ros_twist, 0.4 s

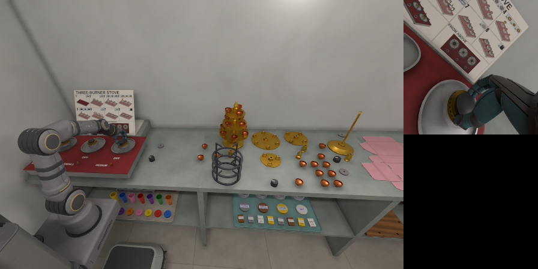R 509 -3 989, 1 0 -100, 99 -13 1, 48, tips 13 7 104, 18 68 105, 4 68 105. Base. Camera -296 -596 1678, 78 9 -61, 8 -100 -4

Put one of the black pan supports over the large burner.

twist: {linear: {x: 0.001, y: -0.052, z: 0.084}, angular: {x: 0.00, y: 0.01, z: -0.15}}
gripper: {position: 0.060}
thumb: {thumb_x: 0.000, thumb_y: -0.002, thumb_z: 0.000}
index: {index_x: 0.000, index_y: 0.009, index_z: 0.000}
middle: {middle_x: 0.000, middle_y: 0.007, middle_z: 0.000}
cmd_vel: {linear: {x: 0.000, y: 0.000}, angular: {z: 0.000}}
